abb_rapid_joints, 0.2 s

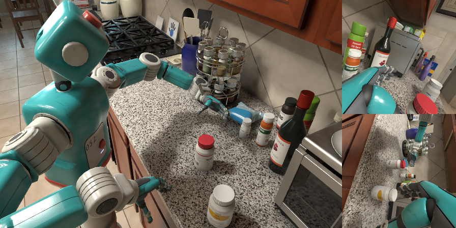R joints 121 77 -108 129 -73 46 132, 308 -131 202, 48 3 -88, 2 100 4, 62, tips 10 -5 82, 13 67 83, 3 67 83, -8 68 80, -18 64 70. L joints 55 79 -74 74 4 56 150, 359 265 157, 3 -98 -20, -100 -3 -4, 63, tips 10 16 77, 14 -77 77, 2 -78 78, -8 -78 76, -18 -76 62. Torso joints 443. Camera 434 -414 674, -25 76 -61, 95 31 0
T_ROB_R: MoveAbsJ [120.9,76.8,-107.9,129.3,-73.1,46.1,131.5], vmax, fine, tool0;
T_ROB_R: g_MoveTo 61.8;
T_ROB_R: Set_thumb [10.0,-4.9,82.2];
T_ROB_R: Set_index [13.5,66.9,82.6];
T_ROB_R: Set_middle [3.2,66.7,82.6];
T_ROB_R: Set_ring [-8.0,67.5,80.2];
T_ROB_R: Set_little [-18.0,64.4,69.8];
T_ROB_L: MoveAbsJ [55.3,78.7,-73.7,74.0,4.4,55.8,149.6], vmax, fine, tool0;
T_ROB_L: g_MoveTo 63.4;
T_ROB_L: Set_thumb [9.8,15.9,77.1];
T_ROB_L: Set_index [14.2,-77.1,77.2];
T_ROB_L: Set_middle [2.3,-78.0,77.9];
T_ROB_L: Set_ring [-8.3,-78.2,75.6];
T_ROB_L: Set_little [-18.2,-75.6,62.4];
Set_torso [443.0];

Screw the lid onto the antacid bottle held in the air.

Stop;
